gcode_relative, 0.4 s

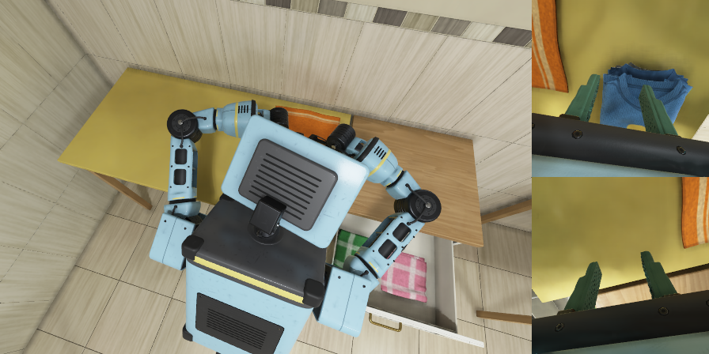R 507 -117 939, 0 7 -100, 100 0 0, 50. L 500 84 938, -1 0 -100, -100 0 1, 50. Base. Camera 8 -51 1787, 40 15 -90, 33 -94 -1

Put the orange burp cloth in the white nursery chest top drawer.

M100 (base) 19.2 1.8 -0.2
